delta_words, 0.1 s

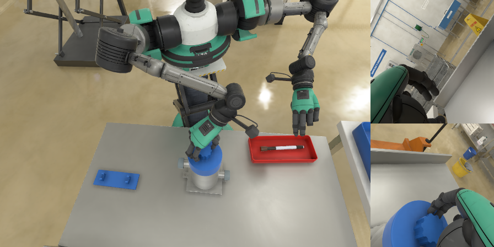R 15 610 285, 0 100 0, -86 0 -51, 54, tips 14 12 124, 24 81 125, 6 81 125, -10 40 66, -22 39 60. L 342 620 360, 15 82 -56, 37 48 80, 32, tips 15 -23 125, 24 -70 125, 6 -70 125, -10 -40 66, -22 -39 59. Base. Camera 870, -7 83 55, 100 8 0

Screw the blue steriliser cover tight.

R up 1 away 1 ccw 28 close 1t499499500i501500500m500500500r500500500l500500500 L right 0 tipaway 0 open 1t500500500m500500500r500500499l500500500 B500500500
